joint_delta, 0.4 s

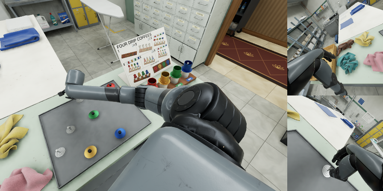R joints 39 28 -38 68 20 -56 43, 728 -199 66, 3 1 -100, 100 -8 3, 22, tips 17 27 123, 25 66 124, 6 67 125, -13 41 66. L joints -13 64 40 131 67 -94 28, 429 466 364, 0 0 -100, -98 -19 0, 96, tips 17 13 122, 29 -106 123, 6 -107 125, -18 -107 121. Torso joints 770. Base. Head -52 50. Camera 97 -60 660, 39 -50 -77, -79 -62 0

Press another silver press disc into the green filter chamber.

R497488493468491530502493t501506499i500498500m500496499r500500500 B500500500
